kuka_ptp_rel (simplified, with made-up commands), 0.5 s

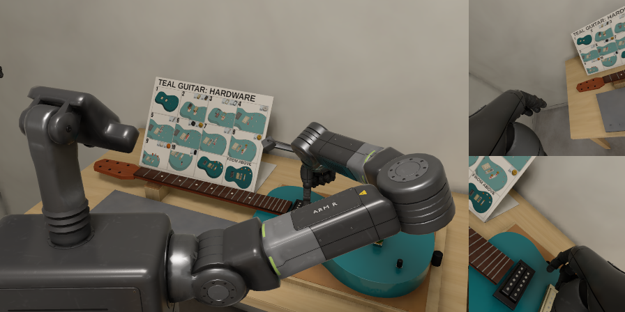R joints 8 114 -5 120 77 -53 60, 432 -433 140, 0 0 -100, 94 -33 0, 48, tips 15 3 125, 15 90 126, 7 43 75, -10 40 66, -22 39 59. L joints 138 51 -68 94 96 -115 46, 388 268 461, 1 -1 -100, -100 0 -1, 96, tips 15 12 123, 21 -106 124, 4 -106 125, -13 -107 122, -28 -104 102. Torso joints 227. Base. Camera -529 -263 817, 86 2 -51, 0 -100 -2

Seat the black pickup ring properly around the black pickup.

R: PTP_REL {A1 -19.48, A2 1.66, A3 11.95, A4 -1.71, A5 -8.30, A6 1.35, A7 12.54}
L: PTP_REL {A1 0.25, A2 -0.17, A3 0.05, A4 -0.25, A5 0.01, A6 -0.18, A7 -0.05}
SET_torso({t1 -1.3})
